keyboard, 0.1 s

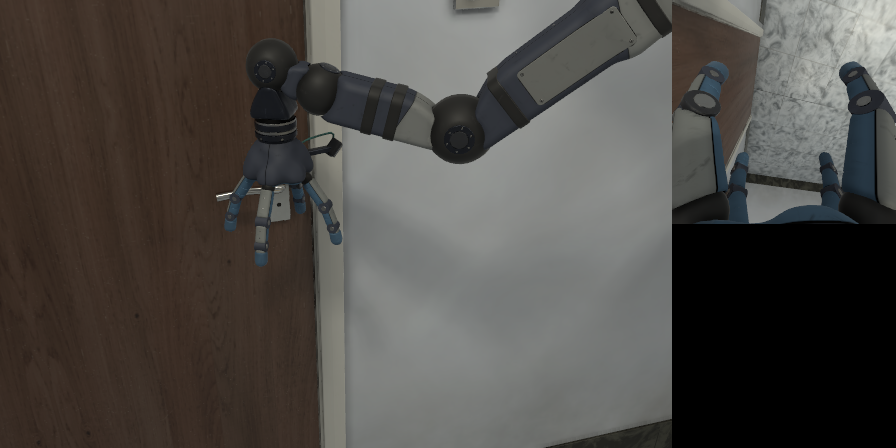R -90 460 879, 0 100 0, -28 0 -96, 150, tips 0 -86 147, 86 0 147, 0 86 147, -86 0 147. Base. Camera 1489, -1 46 89, 100 2 0

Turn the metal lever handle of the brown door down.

> a4 f2 s2 e1 j1 thumb 0 1 0 index -1 0 0 middle 0 -1 0 ring 1 0 0
